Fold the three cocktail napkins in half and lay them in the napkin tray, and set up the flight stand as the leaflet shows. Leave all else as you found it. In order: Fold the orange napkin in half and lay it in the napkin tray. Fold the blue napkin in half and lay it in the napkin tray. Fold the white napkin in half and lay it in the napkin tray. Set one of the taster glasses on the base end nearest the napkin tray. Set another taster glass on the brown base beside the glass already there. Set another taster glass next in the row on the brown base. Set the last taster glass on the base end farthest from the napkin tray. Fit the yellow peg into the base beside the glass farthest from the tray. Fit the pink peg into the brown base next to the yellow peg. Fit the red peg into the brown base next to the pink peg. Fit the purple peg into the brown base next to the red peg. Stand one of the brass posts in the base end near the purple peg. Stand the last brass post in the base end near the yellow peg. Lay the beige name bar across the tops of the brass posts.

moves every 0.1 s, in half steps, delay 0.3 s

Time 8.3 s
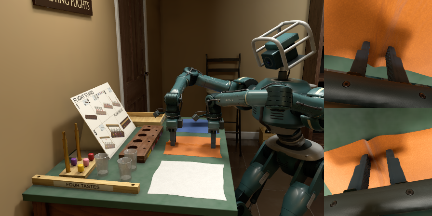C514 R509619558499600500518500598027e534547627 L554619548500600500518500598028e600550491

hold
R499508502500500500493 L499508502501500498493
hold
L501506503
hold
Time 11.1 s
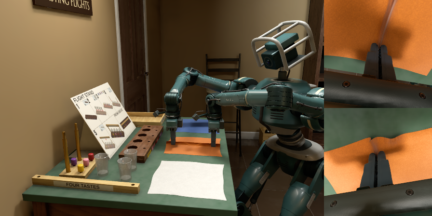C514 R509617558500600500518500598002e534547627 L554617548499600500518500598002e600550490

R500456500 L499456502
R500456500 L500456500
R500456500 L500456500e507474507
R500458500 L500456500
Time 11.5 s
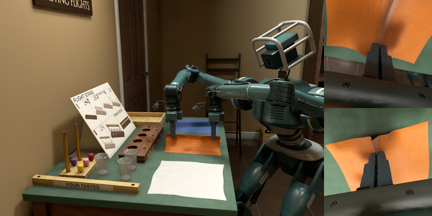C514 R509608558500600500518500598002e535544628 L554608548499600500518500598002e601546491

R500456500 L499456502
R500456500 L499458502
R500456500e511478497 L498458499
R500456500 L500456500
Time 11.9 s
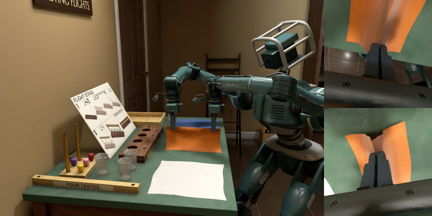C514 R509599558500600500518500598002e537541628 L554598548499600500517500598002e603541492

R500460500 L500458500
R500474500 L500474500
hold
R500500500
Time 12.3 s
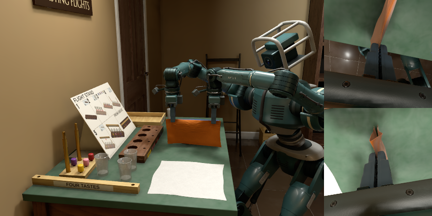C514 R509588558500600500518500598002e539536627 L554588548499600500517500598002e604537493

hold
hold
hold
R500494500e501494503 L500494500e502490501
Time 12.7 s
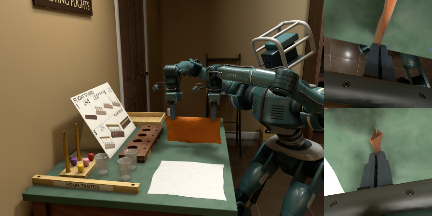C514 R509587558500600500518500598002e539536627 L554587548499600500517500598002e604537493

R500480500e501480503 L500480500e502478501
R500464500e501464503 L500464500e500464500
R500452500e502454501 L500452500e500456500
R500446500e502452501 L500446500e501452503
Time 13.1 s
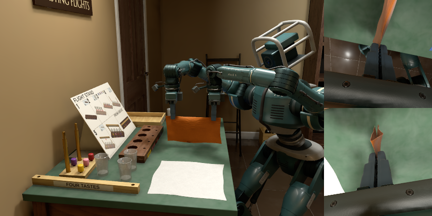C514 R509586558500600500518500598002e539535627 L554586548499600500517500598002e604536493

R500448500e502454501 L500448500e501454503
R500456500e500456500 L500456500e500456500
R500460500e499456502 L500460500e500456500
R500456500e499456502 L498456499e500454500
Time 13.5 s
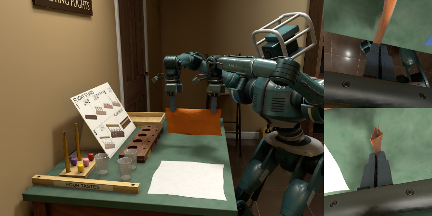C514 R509575558500600500518500598002e539524627 L554575548499600500517500598002e605525494

R500454500e500454500 L500454500e500454500
R500460500e499456502 L500460500e500458500
R500476500e498466503 L500476500e498468499
Le498484499
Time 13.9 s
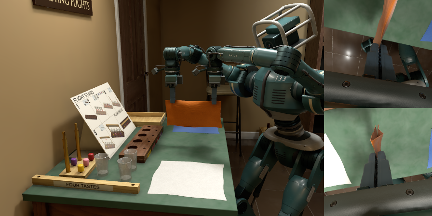C514 R509566558500600500518500598002e539517627 L554567548499600500517500598002e605518494

R498500499
L500500500
hold
hold
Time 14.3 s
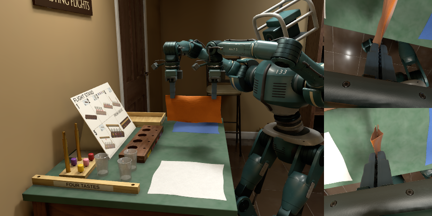C514 R509562558500600500518500598002e539510627 L554562548499600500517500598002e604511493

hold
hold
hold
hold
B498499500
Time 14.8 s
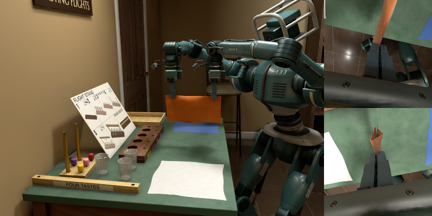C514 R509562558500600500518500598002e539511627 L554562548499600500517500598002e604511493

B494496501
B487491502
B479485504
B471479505
B465474506
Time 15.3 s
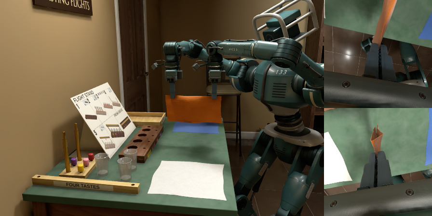C514 R509562558500600500518500598002e540511628 L554562549499600500517500598002e605511494

B460470507
B455467508
B451465509
B449463510
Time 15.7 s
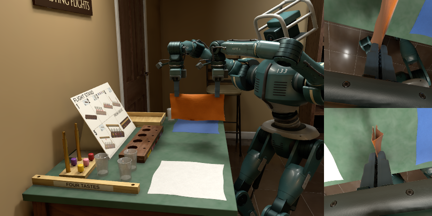C514 R515562569500600501517500599002e544511639 L560562560499600500516500599002e612511506

B448462510
B448461510
B449462509
B451464509
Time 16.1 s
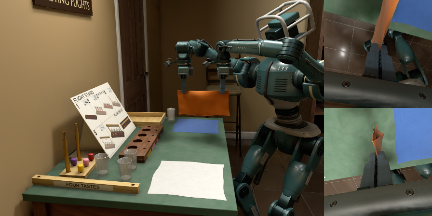C514 R527562591500600500514500599002e555511664 L572562583499600500513500599002e627511534

B454467508
B458469508
B463473507
B469478506
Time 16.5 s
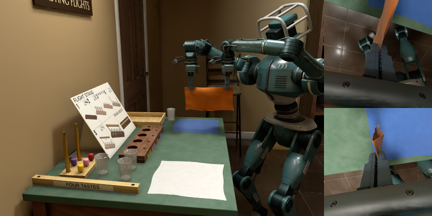C514 R536562609500600500512500599002e562511680 L581562603499600500511500599002e636511552

B476483504
B484488503
B492493501
L499500497501500498500
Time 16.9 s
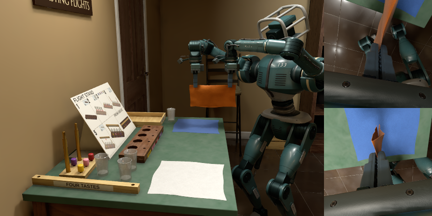C514 R543562625500600500510500600002e568511697 L589562620499600500509500600002e644511569

B500497500
B500493502
B499488502
B498484502
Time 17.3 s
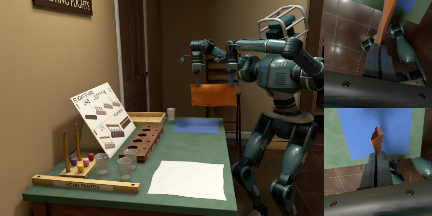C514 R545562630500600500509500600002e569511701 L591562624500600500508500600002e646511575

B498481503
B498477504
B498474504
B498471504
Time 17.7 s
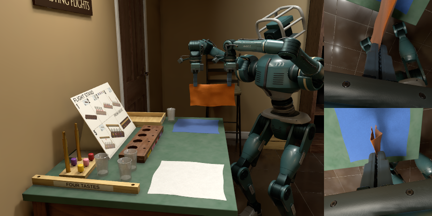C514 R543562633500600500509500600002e566511706 L589562628500600500508500600002e644511580

L499500502 B498468505
B498466506
B498464506
B498463506
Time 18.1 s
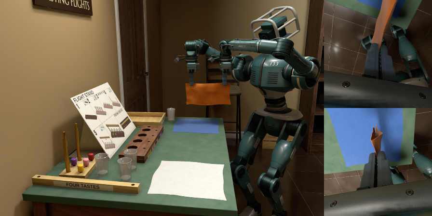C514 R538562640500600500507500600002e561511712 L584562635500600500507500600002e640511586

B498461506
B498460506
B498459506
B498460506
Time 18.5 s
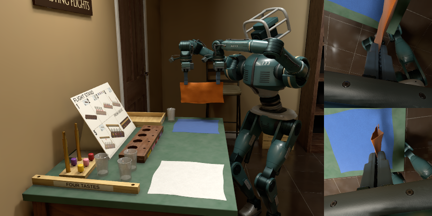C514 R530562651500600500506500600002e550511725 L576562648500600500505500600002e632511602

B497460506
B497461506
B498462506
B498464506
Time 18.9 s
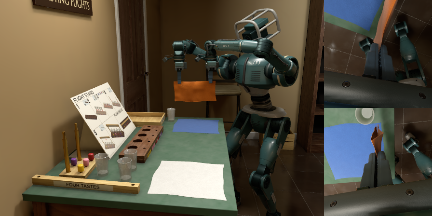C514 R522562662500600500504500600002e542511735 L568562659500600500503500600002e626511612

B498466505
B498468505
B498470505
B498473504
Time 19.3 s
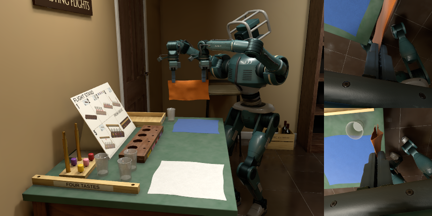C514 R513562674500600500502500600002e531511748 L559562671500600500501500600002e617511627

B499476503
B499480503
B499484503
B499488502
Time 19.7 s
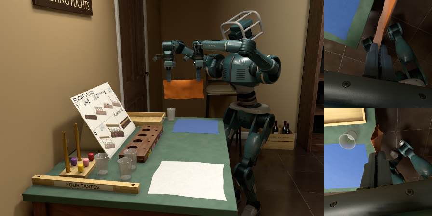C514 R506562682500600500501500600002e523511756 L552562680500600500500500600002e611511636

B500491501
B500495501
B501497501
B503496501
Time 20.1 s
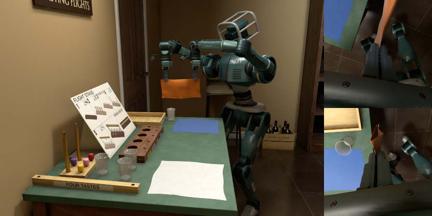C514 R503562686500600500500500600002e521511759 L549562685500600500499500600002e609511640

B507490502
B511484504
B514479505
B517474506
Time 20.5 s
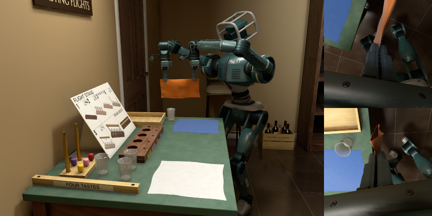C514 R501562686500600500500500600002e517511760 L548562685500600500499500600002e606511641

B520470506
B523467507
B525465508
B526463509
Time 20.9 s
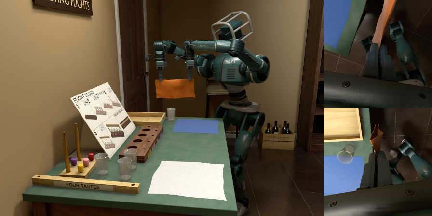C514 R491562688500600500498500600002e505511762 L538562687500600500498500600002e596511644

B526462509
B526462509
B526463508
B525465508
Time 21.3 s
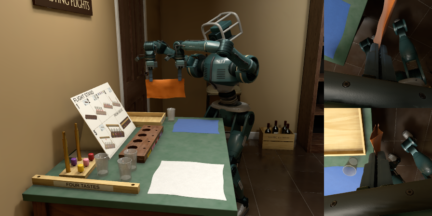C514 R477562689500600500496500600002e491511763 L523562689500600500496500600002e584511647

B523467508
B520470507
B518474506
B515478505
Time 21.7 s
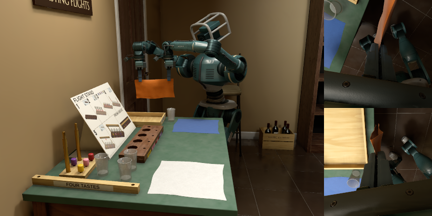C514 R458562690500600500494500600002e468511764 L504562691500600500493500600002e565511651

B512483504
B508488503
B504494501
hold
